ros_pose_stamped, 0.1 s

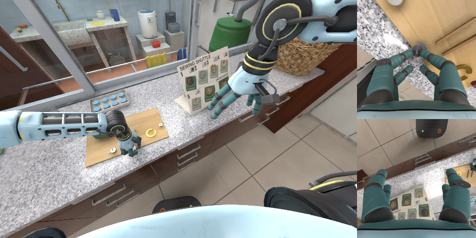R 351 -216 316, 0 0 -100, 0 100 0, 112, tips 19 -66 131, 19 66 131, -19 66 131, -19 -66 131. L 401 173 29, 0 0 -100, 93 -36 -1, 13, tips 19 15 131, 19 -15 131, -19 -14 131, -19 14 131. Base. Camera 127 -11 591, 60 -9 -79, -14 -99 0
right_pose: {position: {x: 0.3510, y: -0.2155, z: 0.3158}, orientation: {x: -0.001, y: -1.000, z: -0.001, w: 0.000}}
right_gripper: {position: 0.1117}
right_thumb: {thumb_x: 0.0186, thumb_y: -0.0659, thumb_z: 0.1312}
right_index: {index_x: 0.0186, index_y: 0.0657, index_z: 0.1312}
right_middle: {middle_x: -0.0186, middle_y: 0.0657, middle_z: 0.1312}
right_ring: {ring_x: -0.0186, ring_y: -0.0657, ring_z: 0.1312}
left_pose: {position: {x: 0.4008, y: 0.1734, z: 0.0286}, orientation: {x: -0.825, y: -0.565, z: 0.001, w: 0.003}}
left_gripper: {position: 0.0132}
left_thumb: {thumb_x: 0.0186, thumb_y: 0.0146, thumb_z: 0.1311}
left_index: {index_x: 0.0186, index_y: -0.0147, index_z: 0.1307}
left_middle: {middle_x: -0.0186, middle_y: -0.0144, middle_z: 0.1308}
left_ring: {ring_x: -0.0186, ring_y: 0.0144, ring_z: 0.1313}
base: {forward: 0.0000, left: 0.0000, turn_left: 0.000}

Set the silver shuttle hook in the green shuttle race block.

right_pose: {position: {x: 0.3511, y: -0.2154, z: 0.3158}, orientation: {x: -0.001, y: -1.000, z: -0.001, w: 0.000}}
left_pose: {position: {x: 0.4008, y: 0.1734, z: 0.0285}, orientation: {x: -0.825, y: -0.565, z: 0.001, w: 0.003}}
left_gripper: {position: 0.0044}
left_thumb: {thumb_x: 0.0186, thumb_y: 0.0096, thumb_z: 0.1311}
left_index: {index_x: 0.0186, index_y: -0.0107, index_z: 0.1307}
left_middle: {middle_x: -0.0186, middle_y: -0.0104, middle_z: 0.1308}
left_ring: {ring_x: -0.0186, ring_y: 0.0084, ring_z: 0.1313}
base: {forward: 0.0000, left: -0.0001, turn_left: 0.000}
